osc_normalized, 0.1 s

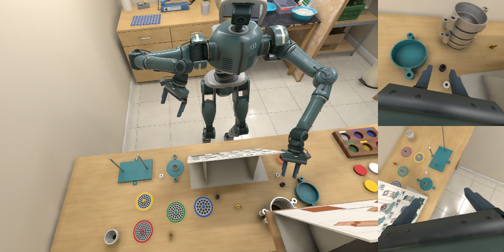R 360 -389 318, 31 -40 -86, -79 -61 0, 110. L 679 159 72, 67 -23 -71, -32 -95 0, 42. Base. Camera 932 -324 983, -56 1 -83, 11 99 -6

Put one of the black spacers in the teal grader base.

[0.000, 0.000, 0.000, 0.000, 0.000, 0.000, -1.00, 0.048, -0.043, -0.063, 0.006, -0.013, 0.030, 0.24, 0.000, 0.000, 0.000]
